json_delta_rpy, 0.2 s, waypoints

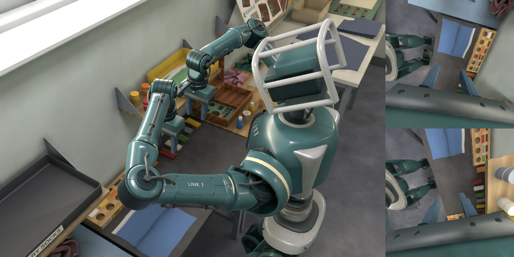R 365 -10 1197, 2 -1 -100, 100 -1 2, 46. L 363 178 1196, 2 0 -100, 100 -1 2, 48. Base. Camera -131 836 1958, 39 -65 -65, -85 -52 0

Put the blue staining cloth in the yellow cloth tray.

{"right": {"position": {"x": -8.8, "y": 27.2, "z": -41.1}, "rotation": {"roll": 0.2, "pitch": 0.6, "yaw": 0.0}, "grip": 0.45}, "left": {"position": {"x": -9.1, "y": 27.5, "z": -41.3}, "rotation": {"roll": 0.2, "pitch": 0.4, "yaw": 0.0}}, "base": {"forward": 0.0, "left": -0.2, "turn_left": 0.0}}
